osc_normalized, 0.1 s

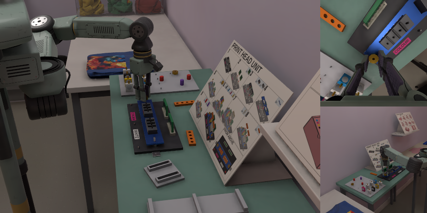R 577 143 57, 0 -1 -100, -89 -45 0, 24. Base. Camera 182 -994 644, 33 82 -47, 93 -38 -1

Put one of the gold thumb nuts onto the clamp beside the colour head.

[-0.002, 0.001, -0.014, 0.000, 0.000, 0.000, 0.76, 0.000, 0.000, 0.000]
